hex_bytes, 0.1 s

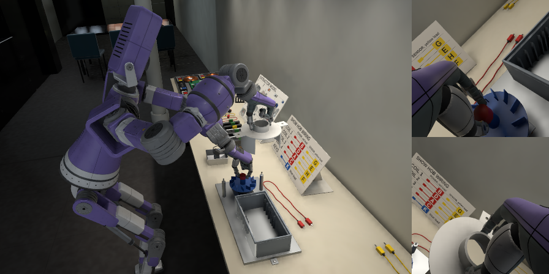R 160 470 896, 1 100 0, 94 -1 35, 33, tips 15 14 124, 15 80 125, 7 45 63, -10 43 56. L 111 772 1012, 0 100 0, -99 0 10, 11, tips 9 -29 124, 20 -64 126, 7 -45 70, -10 -42 62. Base. Camera 883, -3 49 87, 100 6 0

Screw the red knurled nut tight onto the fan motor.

800800800800800800CFC800800800800800800800800800800800800800800800800800800E0F7FA8248018107E7800800800800800800800800800800
